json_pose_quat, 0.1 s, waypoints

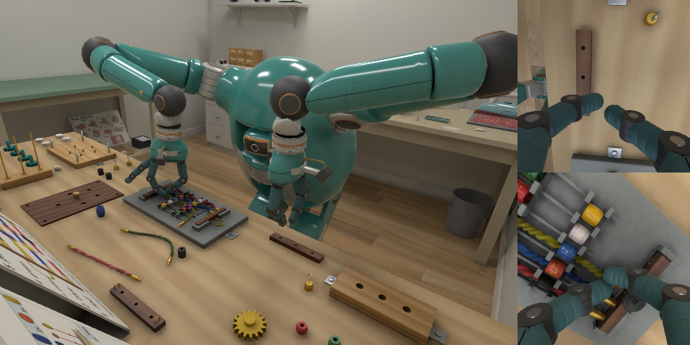R 392 -108 31, 7 -7 -100, 64 -77 10, 40, tips 0 -2 141, 12 8 143, -12 103 128. L 381 243 93, -7 0 -100, 100 0 -7, 48, tips 0 9 145, 12 -9 146, -12 -103 128. Base. Camera 851 517 434, -73 -54 -42, -60 80 4
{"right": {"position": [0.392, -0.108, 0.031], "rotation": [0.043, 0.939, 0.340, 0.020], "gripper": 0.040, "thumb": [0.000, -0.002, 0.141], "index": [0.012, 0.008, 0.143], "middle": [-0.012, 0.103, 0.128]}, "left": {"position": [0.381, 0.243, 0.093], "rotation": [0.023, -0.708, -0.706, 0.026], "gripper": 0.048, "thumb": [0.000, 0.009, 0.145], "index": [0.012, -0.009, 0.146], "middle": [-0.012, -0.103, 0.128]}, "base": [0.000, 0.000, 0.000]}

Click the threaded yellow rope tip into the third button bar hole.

{"right": {"position": [0.391, -0.113, 0.031], "rotation": [0.040, 0.942, 0.334, 0.023], "gripper": 0.025, "thumb": [0.000, 0.013, 0.131], "index": [0.012, -0.010, 0.133]}, "left": {"index": [0.012, -0.008, 0.146]}}
